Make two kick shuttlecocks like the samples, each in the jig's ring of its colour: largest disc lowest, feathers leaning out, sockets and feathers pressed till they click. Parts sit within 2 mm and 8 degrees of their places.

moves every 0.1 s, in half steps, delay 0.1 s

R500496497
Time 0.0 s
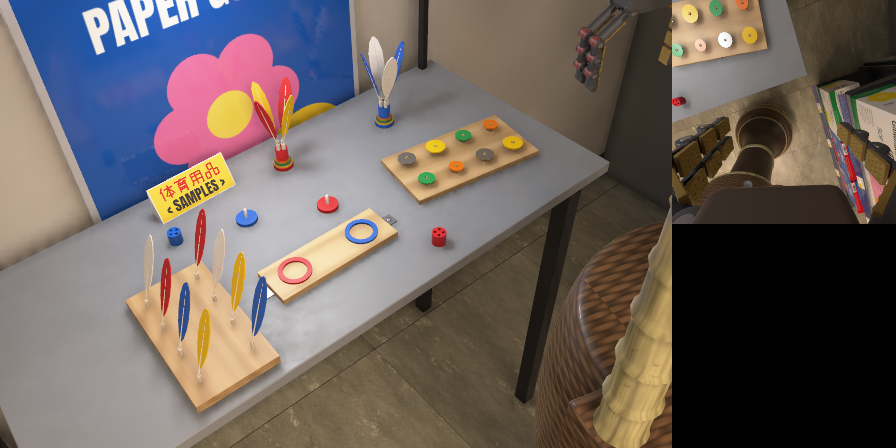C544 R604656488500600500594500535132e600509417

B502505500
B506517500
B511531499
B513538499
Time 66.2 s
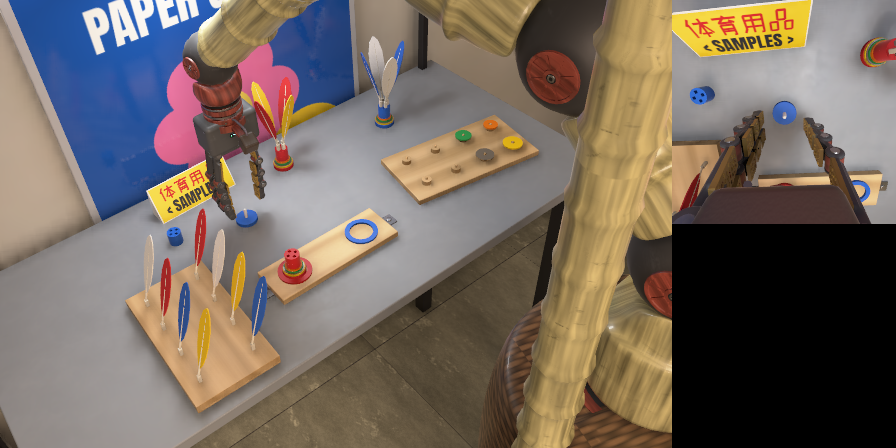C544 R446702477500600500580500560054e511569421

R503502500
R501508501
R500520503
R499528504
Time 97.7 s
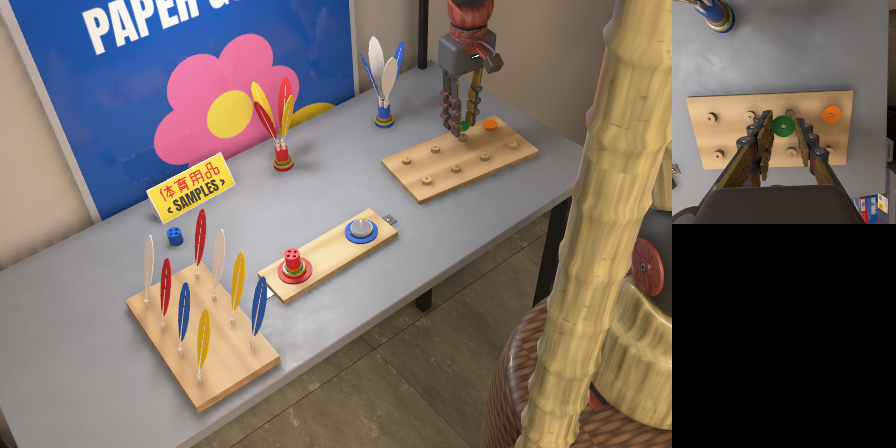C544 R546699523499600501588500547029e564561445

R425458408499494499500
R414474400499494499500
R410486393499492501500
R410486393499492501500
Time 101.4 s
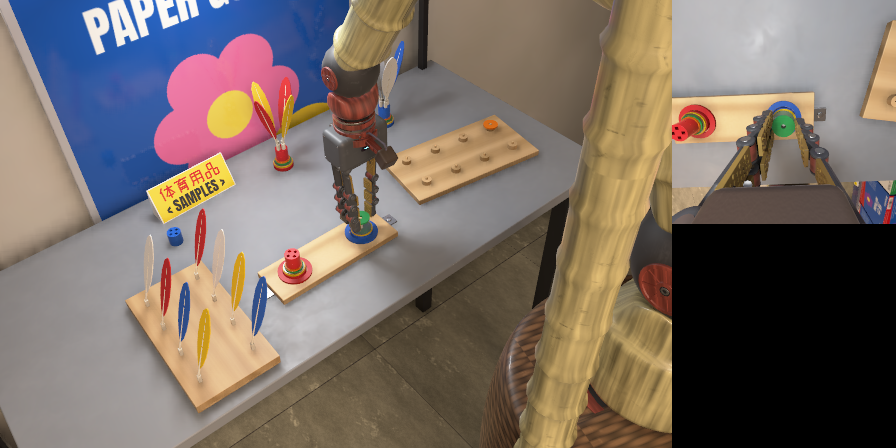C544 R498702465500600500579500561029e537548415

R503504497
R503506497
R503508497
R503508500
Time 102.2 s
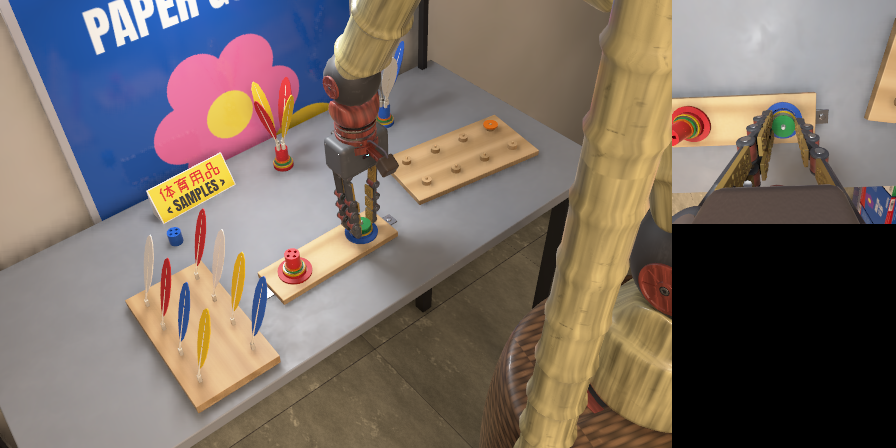C544 R498706465500600500579500561029e536550416

hold
R503496500500500500510
hold
hold
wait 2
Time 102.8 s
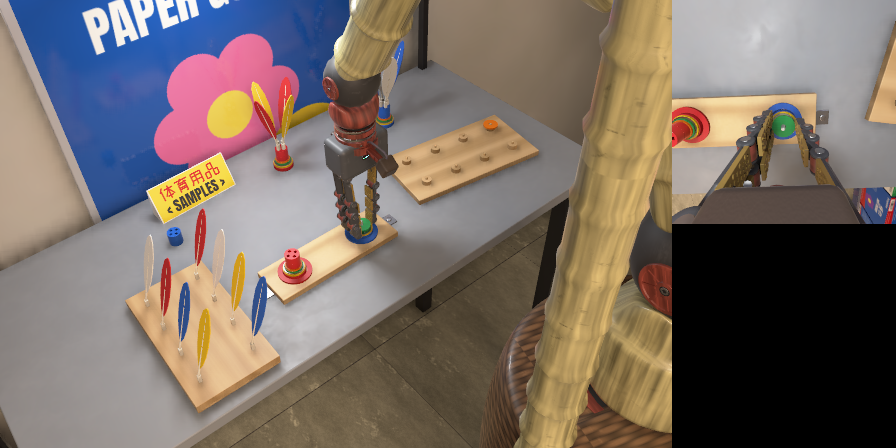C544 R498706465500600500579500561030e536551417

hold
hold
hold
R501488499
R501476499
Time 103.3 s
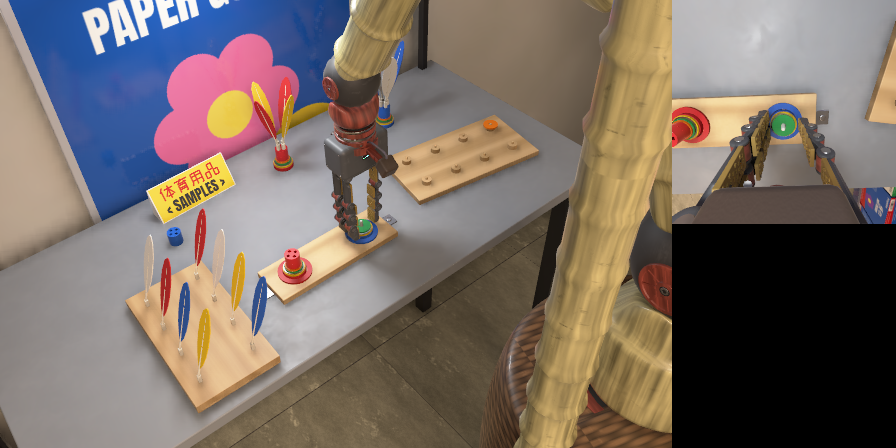C544 R498706465500600500579500561039e536551417

R504456504500502500500
R510446513500504500500
R524444533500508500500
R542454551500508500500
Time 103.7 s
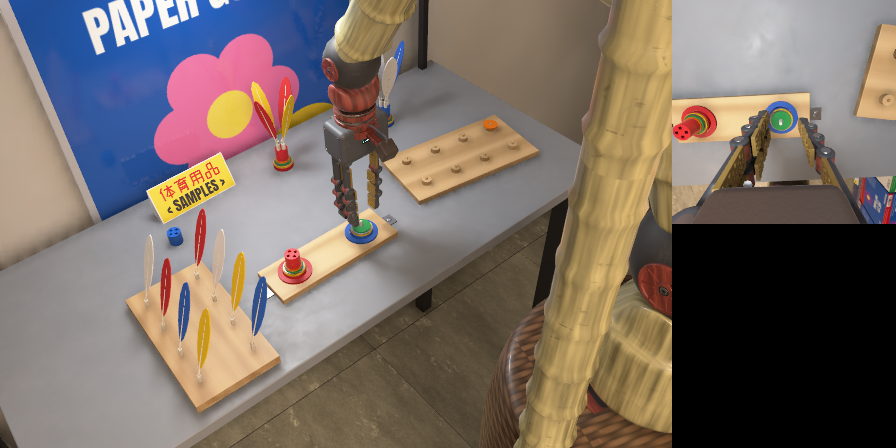C544 R498698467500600500580500559039e538547414

R564472572500508500500
R582488582500506500500
R594500588
R598502589501504499500
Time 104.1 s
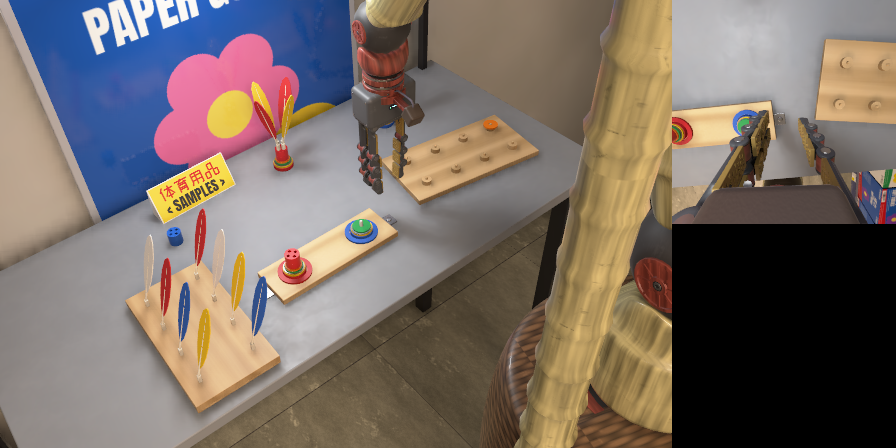C544 R511693481500600500583501555039e546545419

R598502589501504499500
R599504588501504499500
R599504588
R599504588501504499500
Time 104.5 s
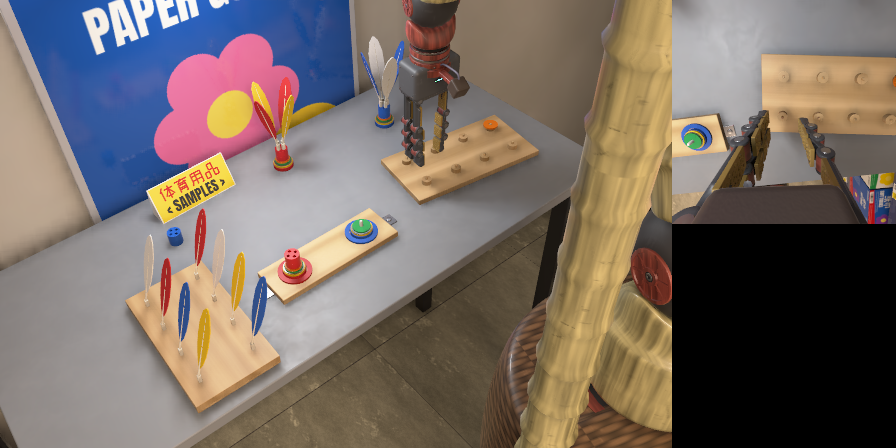C544 R531695499500600499585501553039e555549429

R598502589
R595504589501504499500
R592504589503504497500
R584502589503504497500
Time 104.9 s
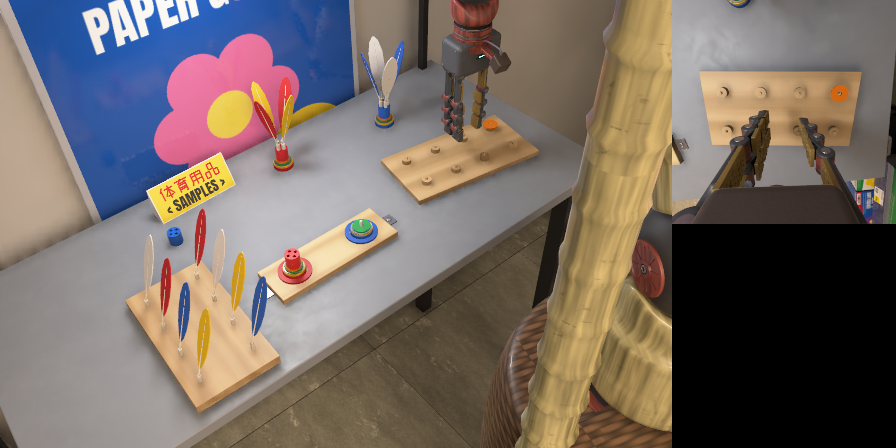C544 R550696517499600499586501551039e564555439

R567502577501504499500
R547504563503504500500
R528508540503504500500
R512506521
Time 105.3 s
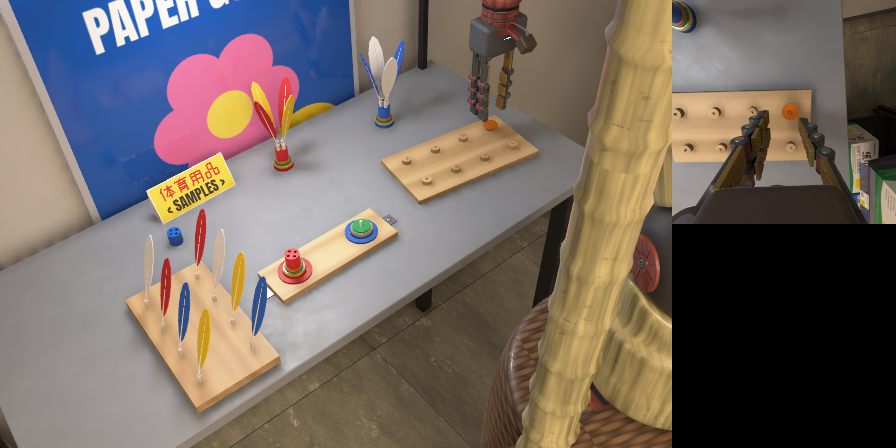C544 R562698532500600500587501548039e571563448

R501502504501502499500
hold
hold
hold
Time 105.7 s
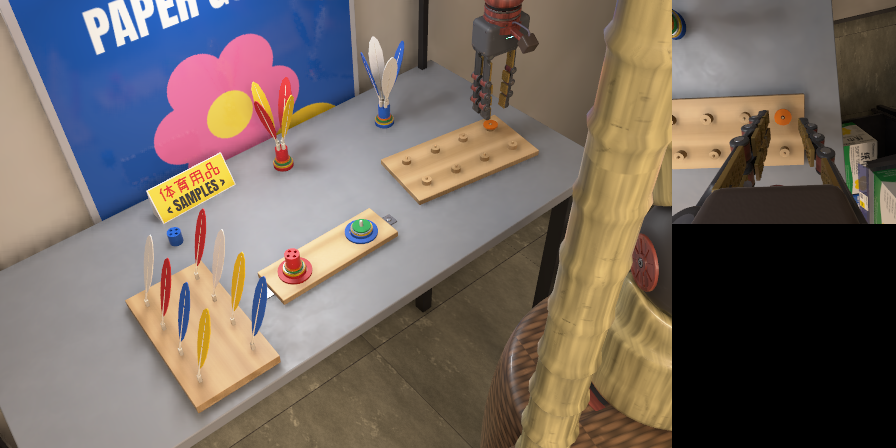C544 R563698534500600500588500547039e572565449

hold
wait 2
R497498497
hold
hold
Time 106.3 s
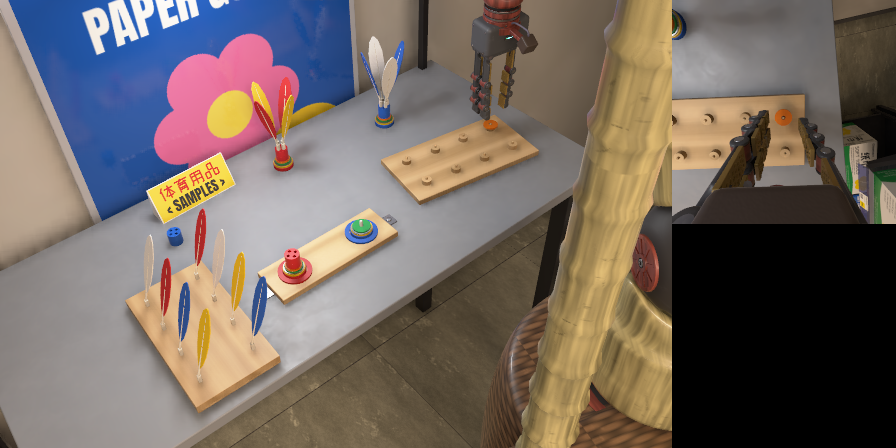C544 R563699534500600500588500547039e572565449

hold
R500500497
R500506497
R500518497
R500526497
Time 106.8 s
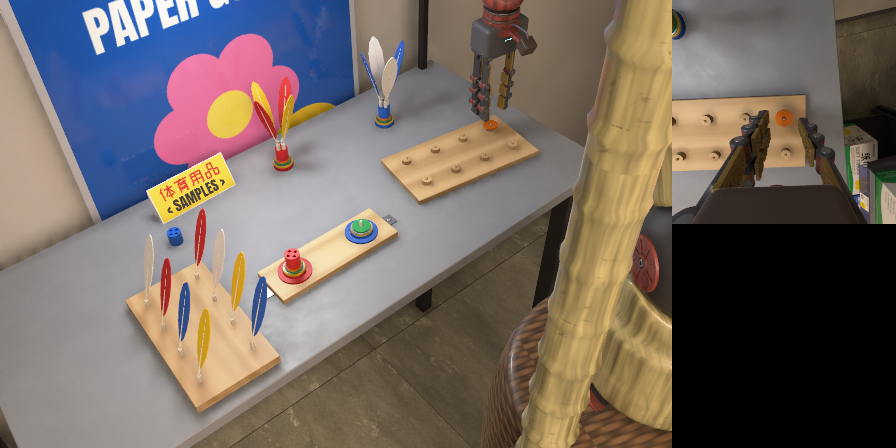C544 R563700534500600500588500547039e572566450

R501530496
R500528497500500500483
R500520497
R500512497
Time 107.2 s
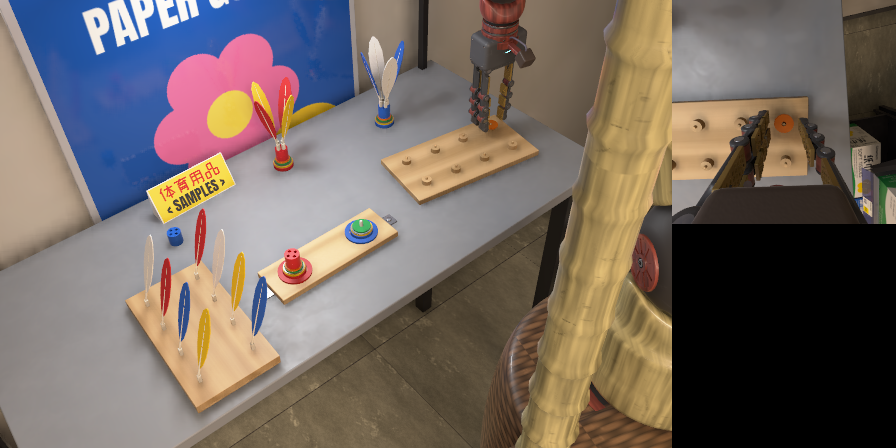C544 R563706534500600500588500547039e571569452

R500504497
hold
hold
hold
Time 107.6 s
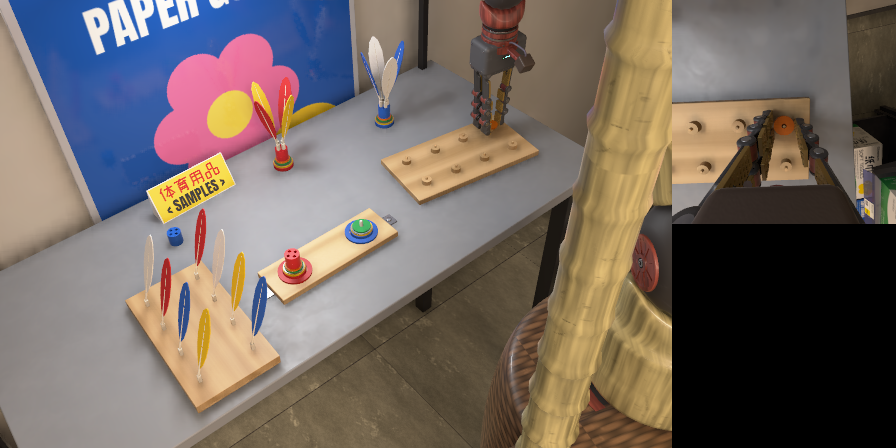C544 R563708533500600500588500547026e571571452

hold
hold
hold
R500486497
R497472494
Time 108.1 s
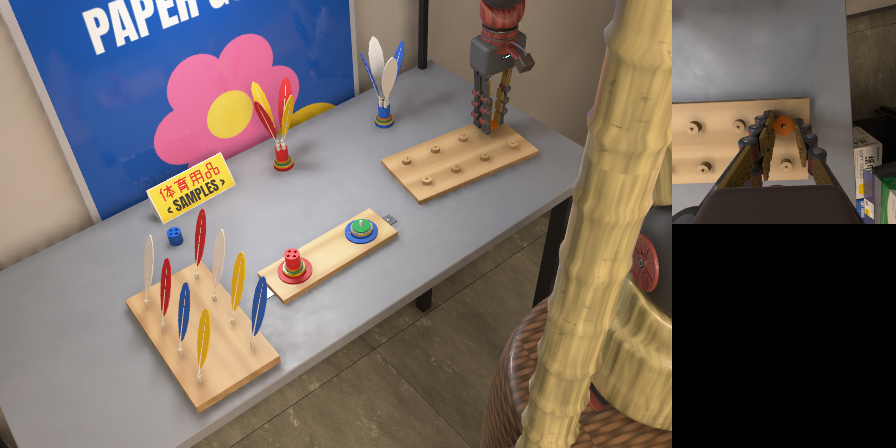C544 R563708534500600500588500547026e571571452

R487452487
R473440473
R453438451500498500500
R433444431
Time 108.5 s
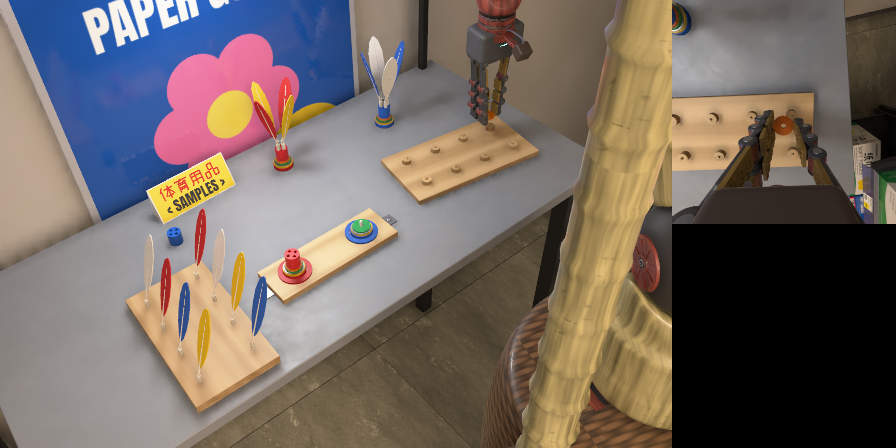C544 R559699531500600500588500547026e570565449

R416462414500496500500
R408478403499496501500
R404490395497494500500
R404492395497494500500
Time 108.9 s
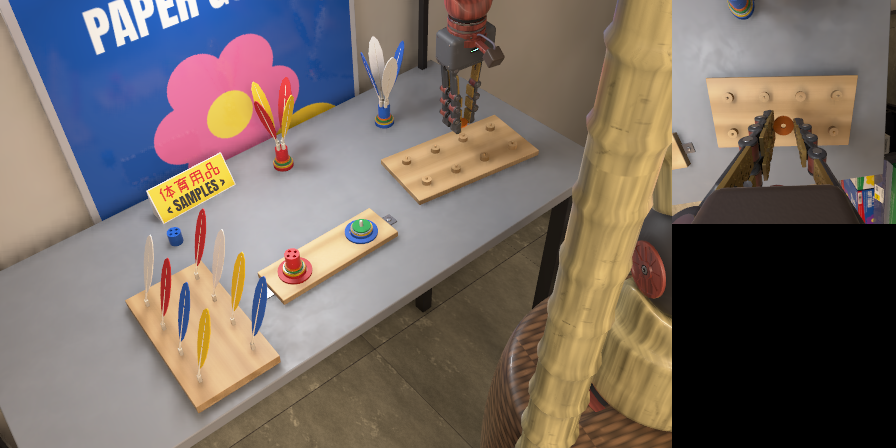C544 R543693513500600501587499550026e563553437

R405492394499494501500
R405494394499496501500
R405492394499496501500
R405492394499494501500
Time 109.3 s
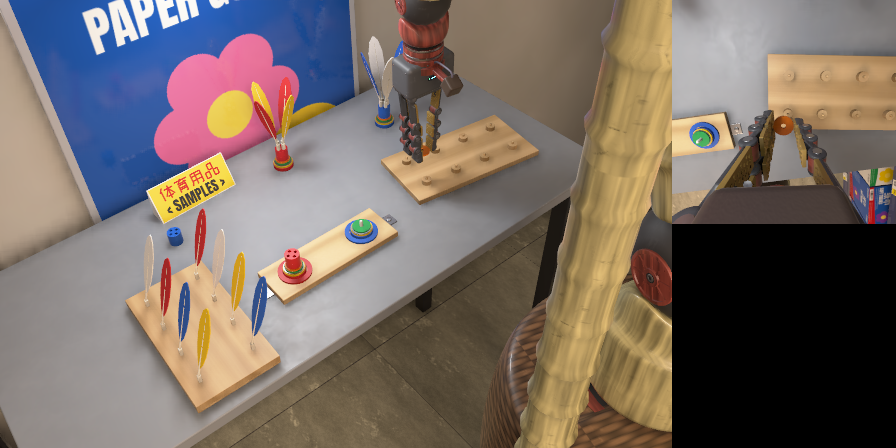C544 R523691493501600501585499553026e554547426

R407494395499492501500
R408496403499492501500
R420502418497492503500
R437506436497492503500
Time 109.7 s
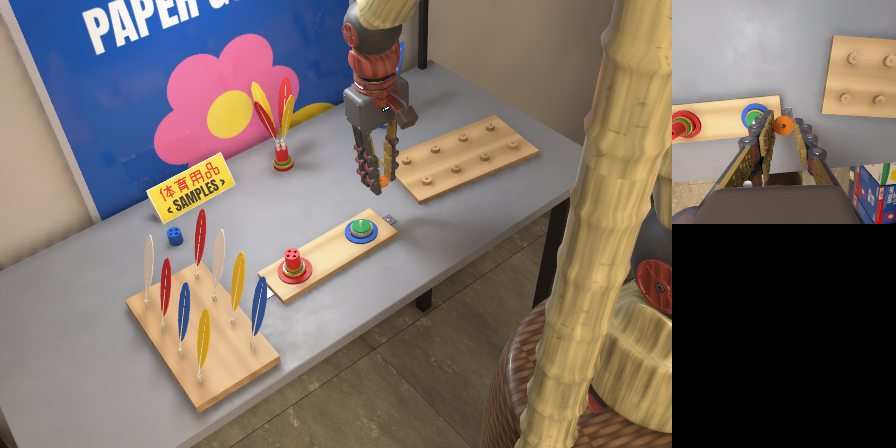C544 R504691473501600501582498557026e545543415

R462510458497492503500
R479508479
R494504491
R500500497
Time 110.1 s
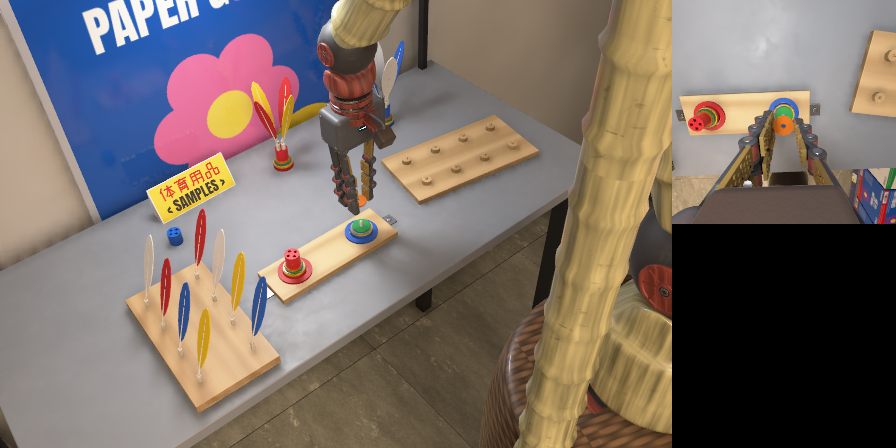C544 R497693465500600500580500561026e540543411

hold
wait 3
R504496501
hold
hold
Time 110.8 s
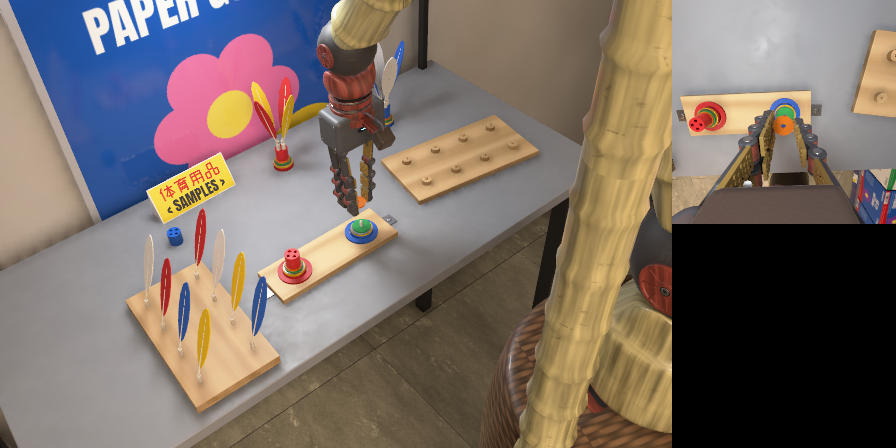C544 R497693465500600500580500560026e540543412

hold
R503502497
R504508496
R506518494
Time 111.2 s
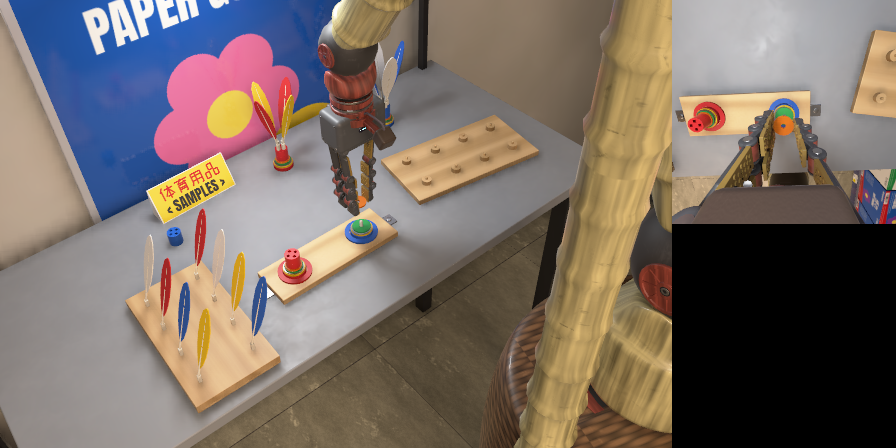C544 R497694465500600500580500560026e540543412

R507524496
R506528497
R504528499
R504520496
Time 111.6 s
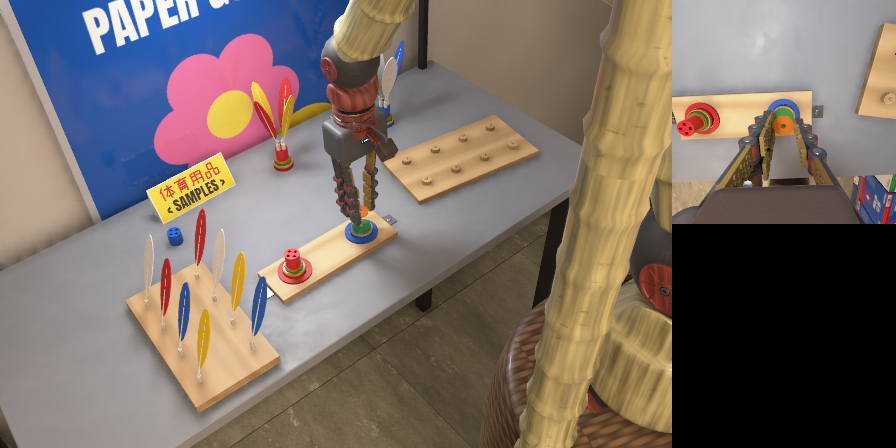C544 R498699465500600500580500560026e539546414

R504512496
hold
hold
hold
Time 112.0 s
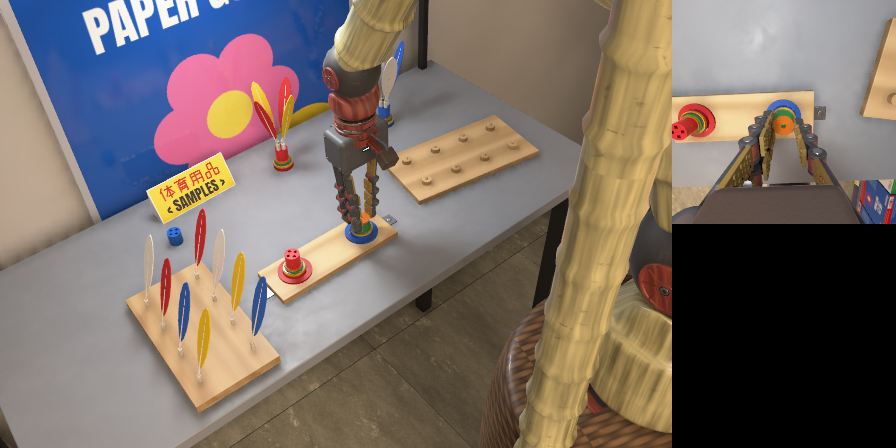C544 R498702464500600500580500560026e538548415

hold
R503498500
R501500499
R501504499
R501504499
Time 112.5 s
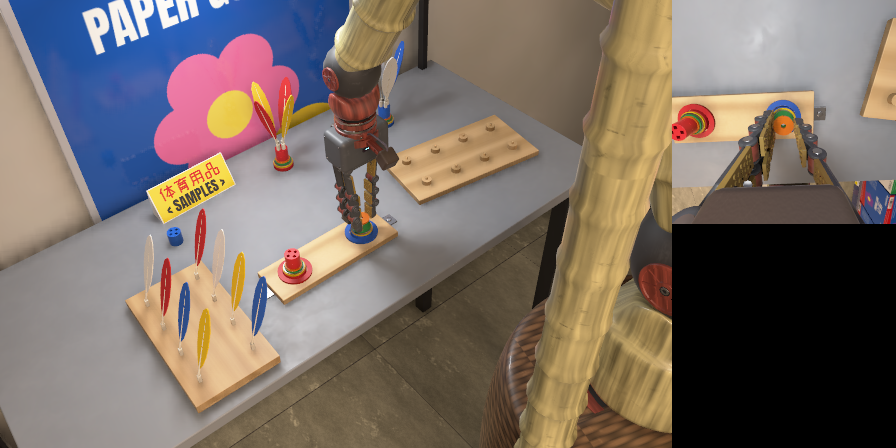C544 R498702465500600500580500560026e537548415

R504506499
R503506500
R503506497
R501504499
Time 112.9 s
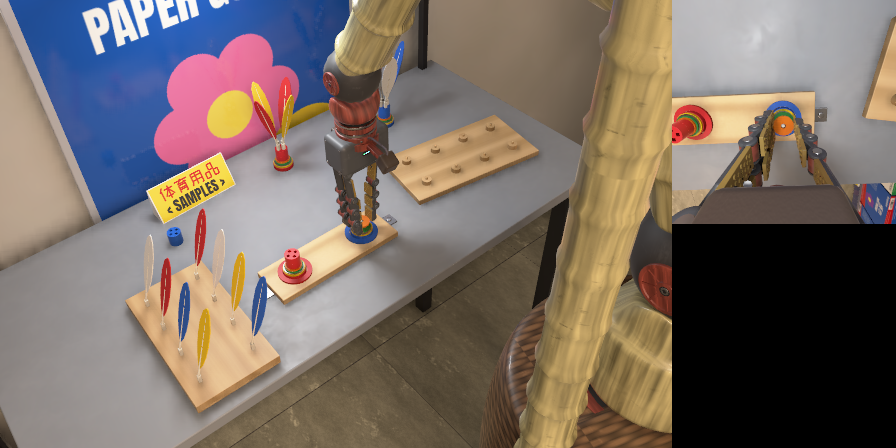C544 R498704465500600500580500560026e537549416

R501504499
hold
hold
hold
